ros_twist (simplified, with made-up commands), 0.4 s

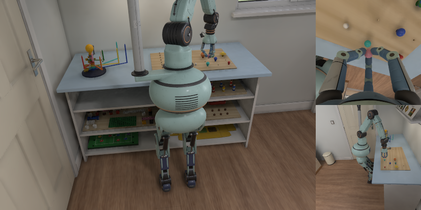R 305 -283 870, 0 0 -100, -16 -99 0, 13, tips 0 -14 146, 13 7 146, -12 8 146. Base. Camera -1275 254 1536, 84 -9 -54, -14 -99 -5

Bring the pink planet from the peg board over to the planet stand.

twist: {linear: {x: 0.013, y: 0.231, z: 0.036}, angular: {x: 0.00, y: 0.00, z: 0.00}}
gripper: {position: 0.000}
thumb: {thumb_x: 0.000, thumb_y: 0.000, thumb_z: 0.000}
index: {index_x: 0.000, index_y: 0.000, index_z: 0.000}
middle: {middle_x: 0.000, middle_y: 0.000, middle_z: 0.000}
cmd_vel: {linear: {x: 0.000, y: 0.000}, angular: {z: 0.000}}
